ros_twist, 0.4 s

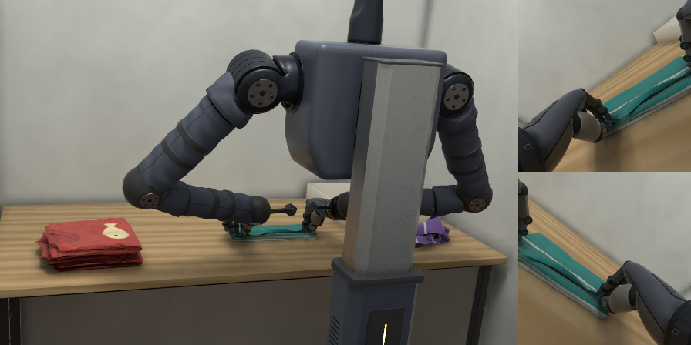R 430 -85 25, 45 8 -89, 89 6 46, 0, tips 14 37 125, 20 51 126, 4 51 126, -12 47 121, -27 49 109. L 421 116 22, 46 -5 -89, -89 0 -46, 0, tips 16 -42 122, 21 -56 125, 4 -55 125, -12 -52 121, -27 -54 109. Base. Camera -1134 630 610, 91 -32 -24, -32 -95 7

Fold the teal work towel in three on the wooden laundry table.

right_twist: {linear: {x: 0.014, y: -0.001, z: 0.001}, angular: {x: 0.00, y: 0.00, z: 0.00}}
right_gripper: {position: 0.000}
right_thumb: {thumb_x: 0.000, thumb_y: 0.000, thumb_z: 0.000}
right_index: {index_x: 0.000, index_y: 0.000, index_z: 0.000}
right_middle: {middle_x: 0.000, middle_y: 0.000, middle_z: 0.000}
right_ring: {ring_x: 0.000, ring_y: 0.000, ring_z: 0.000}
right_little: {little_x: 0.000, little_y: 0.000, little_z: 0.000}
left_twist: {linear: {x: 0.014, y: 0.000, z: 0.001}, angular: {x: 0.00, y: 0.00, z: 0.00}}
left_gripper: {position: 0.000}
left_thumb: {thumb_x: 0.000, thumb_y: 0.000, thumb_z: 0.000}
left_index: {index_x: 0.000, index_y: 0.000, index_z: 0.000}
left_middle: {middle_x: 0.000, middle_y: 0.000, middle_z: 0.000}
left_ring: {ring_x: 0.000, ring_y: 0.000, ring_z: 0.000}
left_little: {little_x: 0.000, little_y: 0.000, little_z: 0.000}
cmd_vel: {linear: {x: 0.000, y: 0.000}, angular: {z: 0.000}}
